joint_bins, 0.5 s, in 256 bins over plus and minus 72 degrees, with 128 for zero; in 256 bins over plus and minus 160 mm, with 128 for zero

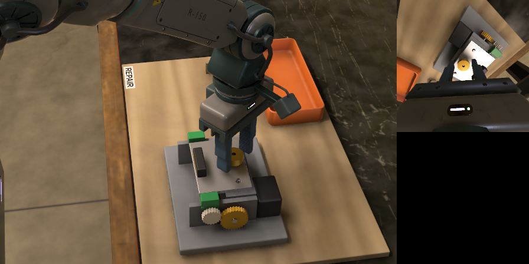R joints 36 34 52 109 -34 54 -94, 533 28 103, 0 0 -100, -81 -59 0, 42. Torso joints 507. Base. Camera 326 -644 784, 16 72 -67, 97 -22 0

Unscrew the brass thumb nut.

119 123 115 128 138 124 172 97 128 128 128 128
